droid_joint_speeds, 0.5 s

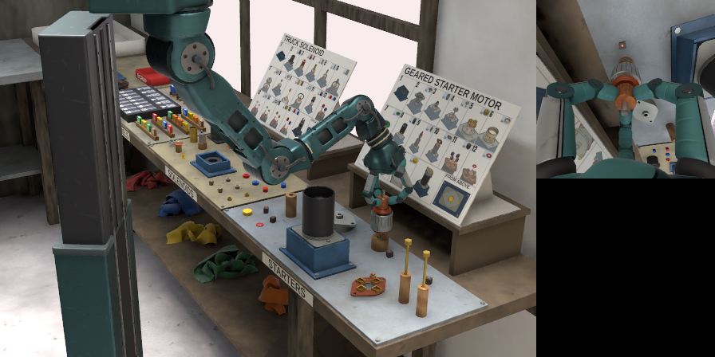R joints -39 31 81 -31 -85 -133, 509 278 124, 1 0 -100, -98 22 -1, 22, tips 0 -19 136, 16 10 136, -17 10 136. Torso joints 787. Base. Camera 340 -1473 951, -6 91 -40, 100 6 0

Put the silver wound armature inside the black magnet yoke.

[0.03, 0.13, 0.33, 0.06, -0.35, -0.33, 0.95, 0.000, 0.000, 0.000, 0.000, 0.000, 0.000, 0.000, 0.000, 0.000, 0.000, 0.000, 0.000, 0.000]
